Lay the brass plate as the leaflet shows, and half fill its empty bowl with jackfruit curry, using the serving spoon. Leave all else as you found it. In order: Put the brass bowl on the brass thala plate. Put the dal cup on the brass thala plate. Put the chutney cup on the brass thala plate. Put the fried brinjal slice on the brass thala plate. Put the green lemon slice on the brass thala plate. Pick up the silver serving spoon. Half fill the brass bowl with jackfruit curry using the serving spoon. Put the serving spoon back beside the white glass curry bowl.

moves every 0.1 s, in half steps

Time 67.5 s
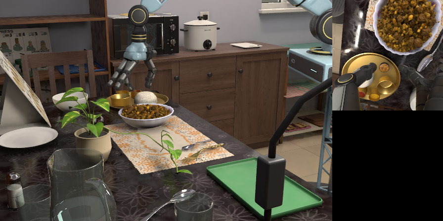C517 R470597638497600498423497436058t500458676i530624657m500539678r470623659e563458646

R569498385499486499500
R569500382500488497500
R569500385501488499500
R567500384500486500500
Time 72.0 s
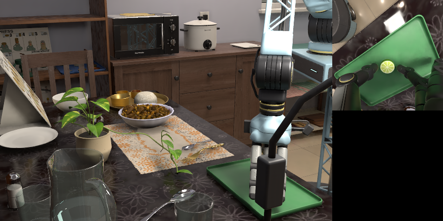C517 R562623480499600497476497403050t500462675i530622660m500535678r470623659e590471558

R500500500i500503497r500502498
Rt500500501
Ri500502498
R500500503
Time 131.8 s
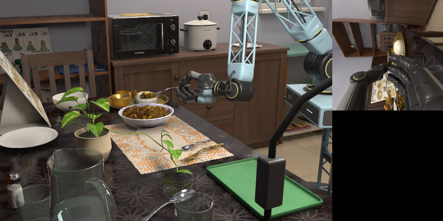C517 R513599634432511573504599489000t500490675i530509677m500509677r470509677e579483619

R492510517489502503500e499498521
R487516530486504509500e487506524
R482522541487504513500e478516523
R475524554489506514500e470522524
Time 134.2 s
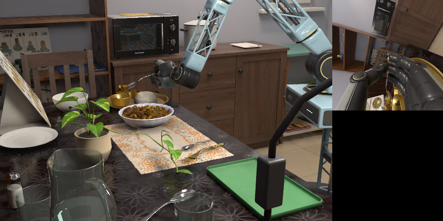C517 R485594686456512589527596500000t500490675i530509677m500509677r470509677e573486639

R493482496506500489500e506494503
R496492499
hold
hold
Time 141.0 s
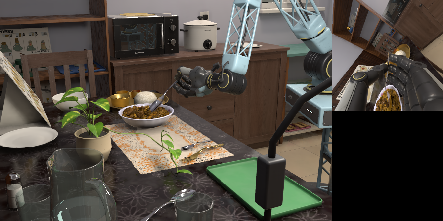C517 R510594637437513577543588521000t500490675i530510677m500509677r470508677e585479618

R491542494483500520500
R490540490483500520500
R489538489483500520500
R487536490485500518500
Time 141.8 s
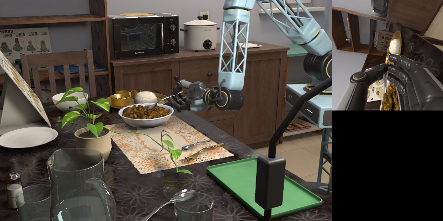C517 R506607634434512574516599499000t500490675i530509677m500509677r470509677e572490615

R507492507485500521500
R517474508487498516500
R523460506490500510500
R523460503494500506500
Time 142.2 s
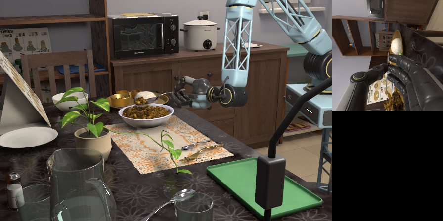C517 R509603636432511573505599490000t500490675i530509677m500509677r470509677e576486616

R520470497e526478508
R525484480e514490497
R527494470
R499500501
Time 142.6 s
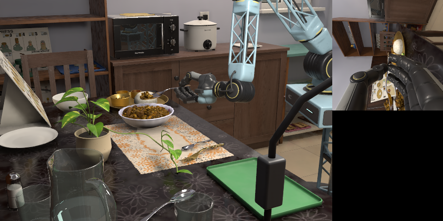C517 R514599632432511572504599489000t500490675i530509677m500509677r470509677e580483616

R469500540
R489500517
R525498469
R511498483
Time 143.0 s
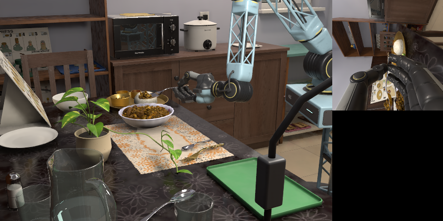C517 R513599633432511572504599489000t500490675i530509677m500509677r470509677e580483616

R475500531
R479502530
R507500493
R514498480
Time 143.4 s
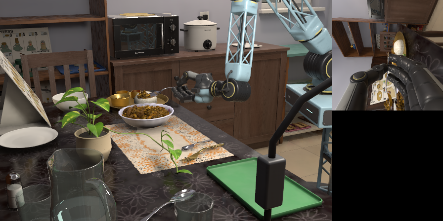C517 R511599635432511572504599489000t500490675i530509677m500509677r470509677e580483617

hold
R501500501
hold
hold
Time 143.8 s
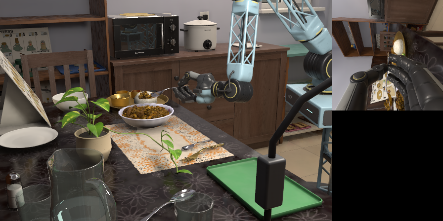C517 R512599634432511572504599489000t500490675i530509677m500509677r470509677e580483617

hold
R496502507496502501500
R492508517489502503500e499498521
R487514530487504507500e489504526
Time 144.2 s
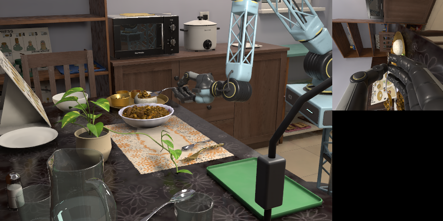C517 R511600636432513573503599486000t500490675i530509677m500509677r470509677e580482618

R483520540489504511500
R475524551489506514500
R471524564490508516500
R462516575494510514500
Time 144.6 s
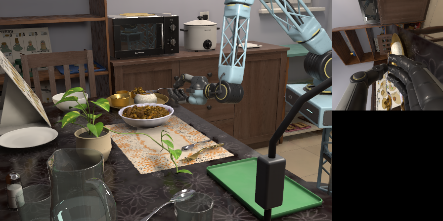C517 R506604647435512575493597478000t500490675i530509677m500509677r470509677e574486623

R458510582499512510500
R457502587501514507500e476520538
R457500589503514503500e479518541
R457498587504512501500e479518535
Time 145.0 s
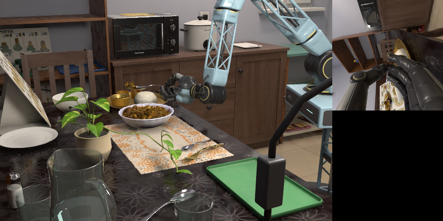C517 R497606665442508581486597480000t500490675i530509677m500509677r470509677e568491630

R457498584506512503500e478520531
R461500574504512501500e480520528
R466498562503510500500e487516524
R476494550504508496500
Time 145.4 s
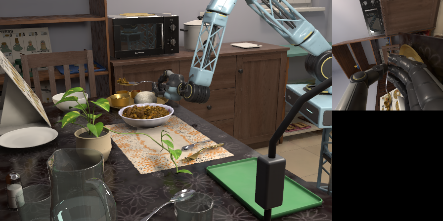C517 R489605681450505586484598485000t500490675i530509677m500509677r470509677e564495636

R483494537506506489500
R492494523504502482500
R497490511503502477500
R500482506504502473500
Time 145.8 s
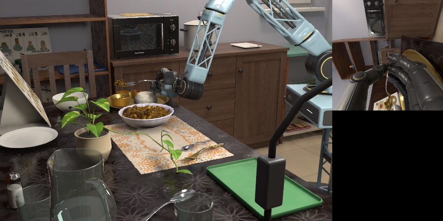C517 R487604687453508588496599489000t500490675i530509677m500509677r470509677e566494638

R497476500508500472500
R496466499510500470500
R491460497511500469500
R489458494513500470500
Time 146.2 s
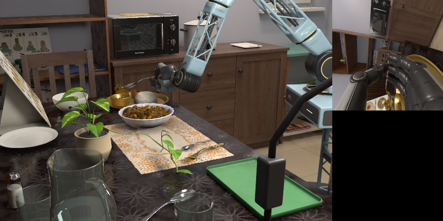C517 R486598687456512589518598496000t500490675i530509677m500509677r470509677e571488636

R489464494511500474500e516484498
R489474494510500482500
R493482499506500489500
R497492497
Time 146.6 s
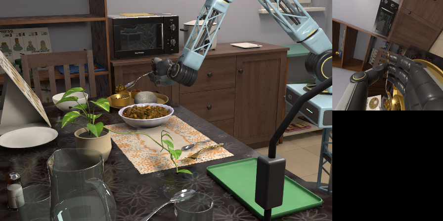C517 R484592686458512590533594503000t500490675i530509677m500509677r470509677e573486636

hold
hold
hold
R496492499504500493500
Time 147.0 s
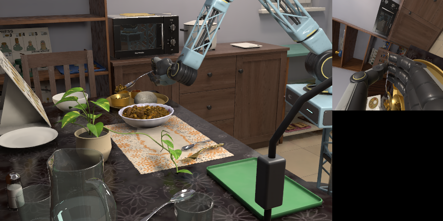C517 R484591685458512590533594503000t500490675i530509677m500509677r470509677e574486636

R490482496507500484500
R483470492511500477500
R477460492514500472500
R472458489515500467500
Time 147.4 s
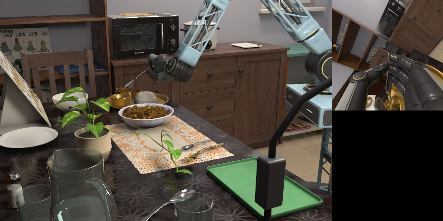C517 R480586684460512591548587510000t500490675i530509677m500509677r470509677e575484634

R469460486514500466500
R467464485514500466500
R469464486517500466500
R466466486517500466500e493506496
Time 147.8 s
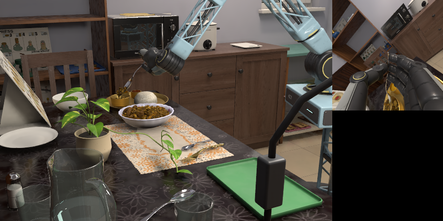C517 R474578681463512592569570519000t500490675i530509677m500509677r470509677e575484632

R463466483517498466500
R457468483515500467500
R456470479515500467500
R452474478517500466500
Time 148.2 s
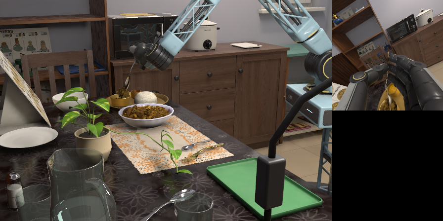C517 R465571677466510594584548525000t500490675i530509677m500509677r470508677e573487630

R452476480517498466500
R449478478517498466500
R448482476517500466500
R443486475518500467500e466538489
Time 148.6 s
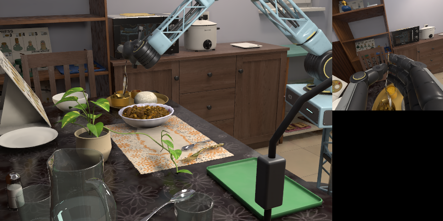C517 R455566673469508595593522529000t500490675i530509677m500509677r470508677e567492626

R445488476517498469500
R456492482513498476500
R470494487508498483500
R484498493504498490500
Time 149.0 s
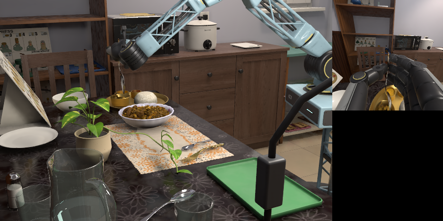C517 R445565669470505595595501530000t500490675i530510677m500509677r470508677e561499624

hold
hold
hold
R507484504497502503500
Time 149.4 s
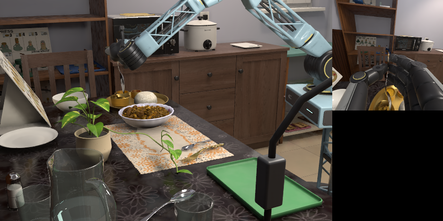C517 R445565668469505595595499531000t500490675i530510677m500509677r470508677e561500624

R514468508493504507500
R531448508486506514500
R545442503479510519500
R559450486473512521500
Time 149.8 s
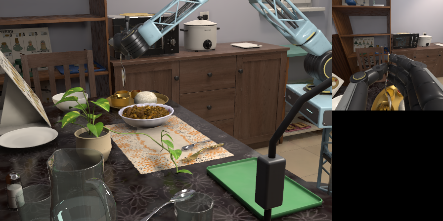C517 R451556670472511596596511526000t500490675i530510677m500509677r470508677e568492626

R571474466470514524500
R586498447468514527500e555452504
R599512434465516530500e559452502
R604524426463518531500
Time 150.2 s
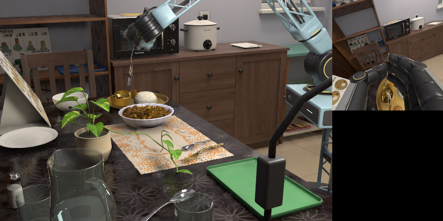C517 R468554660477528593593534513000t500490675i530510677m500509677r470508677e581481627

R606532422462520530500
R603540419462520530500
R603546419461518531500
R601554412461518531500
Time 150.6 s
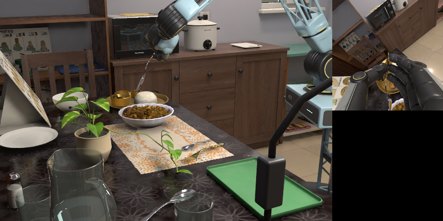C517 R490563643479547586583556490000t500490675i530510677m500509677r470508677e595472625

R600558407461520531500
R594564399461518531500
R593568395459518530500
R591572385459518530500
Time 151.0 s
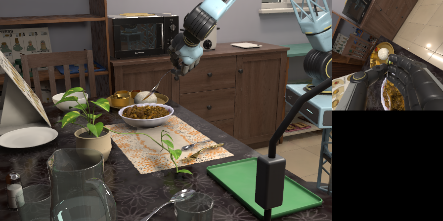C517 R510576622475563573565567464000t500490675i530510677m500509677r470508677e606466623

R586576379461518529500
R574578382465516527500
R560580394468514524500
R542590415475510520500e474514472
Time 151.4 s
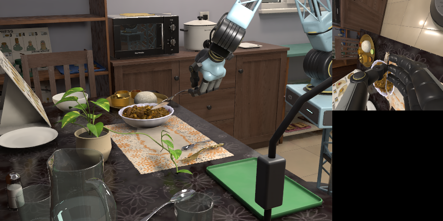C517 R525592598468574560545567442000t500490675i530510677m500509677r470508677e610465617

R524600439479506516500
R504604465486502511500
R497594480490500507500
R494572492493500504500
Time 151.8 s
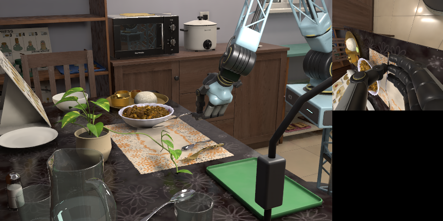C517 R528613589463576554537565434000t500490675i530510677m500509677r470508677e599472610

R496548499
R499530499497498503500
R501522499
R500510500
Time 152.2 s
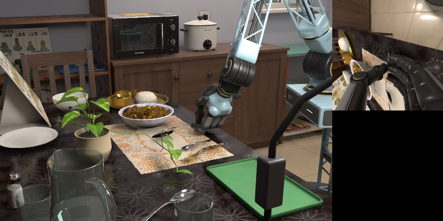C517 R527621588461576552537564433000t500490675i530510677m500509677r470508677e595475607

hold
R500500500m500483492r500484493
hold
R500500500499500499500t500519491i500490496m500487494r500488495
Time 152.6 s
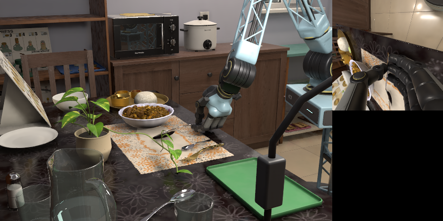C517 R527621588461576552537564433000t500490675i530509677m500509677r470509677e594475607

R500496500496500496500t500506497i500497499m500496498r500496498
R499494501490500493500t500499500i500501500m500501500r500500499
R499494501484500490500
R500496503480500486500i500501500r500500499
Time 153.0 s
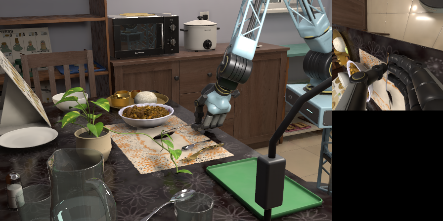C517 R527621588465581547540558429000t500488676i530511678m500511678r470510677e596473611

R500498503479498485500t500500499i500501500m500501500r500501500
R499498504479498485500t500498500i500503500m500503500r500502500
R497500503477498483500t500492500i500507500m500507500r500507500
R497500503476500485500t500487500i500510500m500510500r500511500
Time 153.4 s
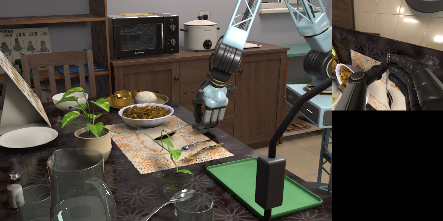C517 R527621589474591534546542422006t500485676i530514678m500514678r470514678e597471620

R497500503476500485500t500487500i500511500m500510500r500515500
R499502504479500485500t500492500i500507500r500508500
R497504503482498487500
R499502501487498490500r500499500
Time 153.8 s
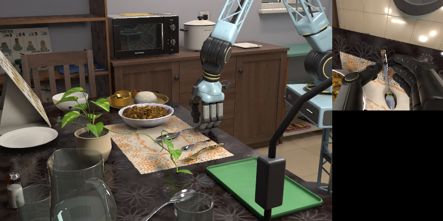C517 R527621589484597520550525417027t500474676i530524678m500524678r470526678e596470629

R500500500491500494500
hold
hold
R499488501497498497500t500501500m500499500
